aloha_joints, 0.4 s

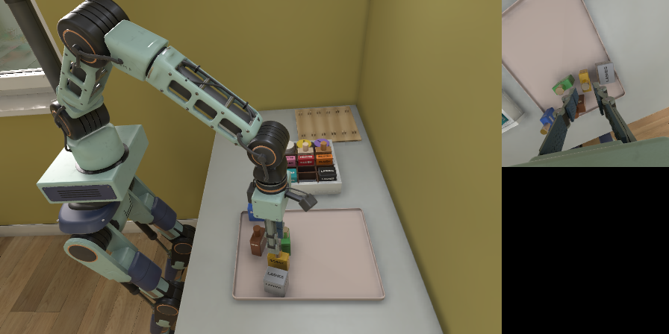R joints 39 42 18 90 -16 51 0, 523 -241 944, 0 0 -100, -26 -97 0, 34. Torso joints 398. Base. Camera 548 -723 1589, -10 75 -65, 99 4 -10
[0.675, 0.732, 0.318, 1.564, -0.271, 0.892, -0.003, 0.25, 0.398, 0.000, 0.000, 0.000]

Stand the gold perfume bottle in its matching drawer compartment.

[0.659, 0.784, 0.300, 1.560, -0.285, 0.844, 0.008, 0.25, 0.398, 0.000, 0.000, 0.000]
